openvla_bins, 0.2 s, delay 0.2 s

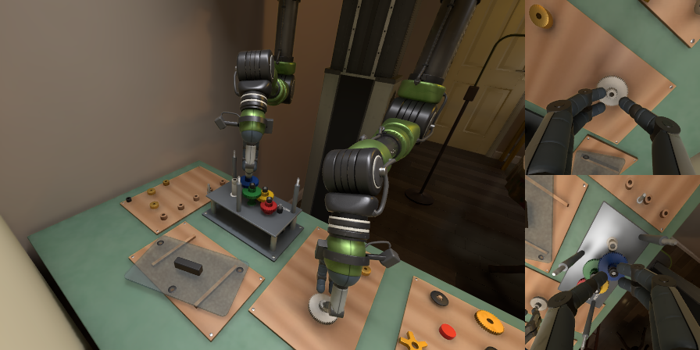R -33 -16 606, -9 83 55, -1 -55 83, 13, tips 0 -16 146, 12 15 146, -12 14 147. L 120 220 437, -6 84 54, -14 52 -84, 17, tips 0 18 145, 12 -17 147, -12 -17 146. Base. Camera 459, 6 -85 -53

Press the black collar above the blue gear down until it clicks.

129 128 129 127 128 127 27 128 128 128 128 128 128 128 128 128 128 128 128 128 128 128 35 128 128 128 128 128 128 128 128 128 128 128 128
